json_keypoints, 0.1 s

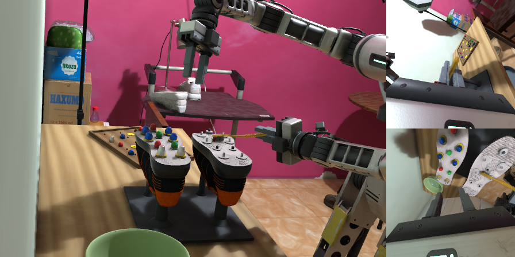R 605 -31 1135, 18 43 -88, -79 -47 -39, 40. L 397 -52 993, 43 -90 -8, -20 -1 -98, 8. Base. Camera 920 1096 1350, -27 -92 -28, -96 24 12
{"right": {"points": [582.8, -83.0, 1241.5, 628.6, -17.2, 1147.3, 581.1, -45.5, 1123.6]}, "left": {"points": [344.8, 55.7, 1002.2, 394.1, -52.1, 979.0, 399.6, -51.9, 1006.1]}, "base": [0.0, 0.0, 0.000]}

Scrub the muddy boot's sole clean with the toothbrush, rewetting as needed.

{"right": {"points": [582.4, -83.0, 1241.9, 628.1, -17.2, 1147.7, 580.6, -45.5, 1124.0]}, "left": {"points": [348.7, 56.5, 1002.1, 398.4, -51.3, 982.0, 402.6, -51.1, 1001.6]}, "base": [0.2, 0.0, 0.000]}
